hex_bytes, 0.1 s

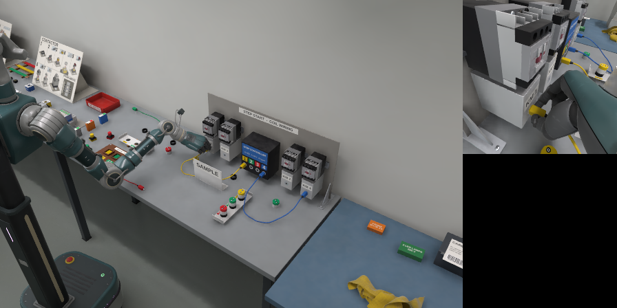R -136 1178 1594, 38 85 37, 86 -17 -49, 2, tips 13 36 123, 16 60 126, 7 45 62, -10 43 56, -22 42 51. Base. Camera 1255, -1 61 80, 100 2 0

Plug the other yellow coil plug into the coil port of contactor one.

80A7EB801800800800FFF7F58107F18008008008008008008008008008008008008007FE7FC
